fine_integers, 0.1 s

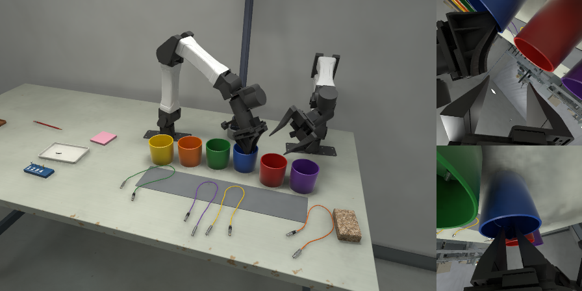R 234 53 77, 32 45 -83, -82 58 0, 22. L 273 149 150, 62 -74 -24, 58 65 -50, 75. Camera 1130 59 691, -83 -11 -55, -14 99 2
23415,5286,7670,-11930,23076,3640,2170,27291,14940,15008,3217,19054,-9800,7500

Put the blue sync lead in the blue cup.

23481,5395,7687,-11906,23043,3664,2138,27297,14932,15017,3221,19051,-9800,7500
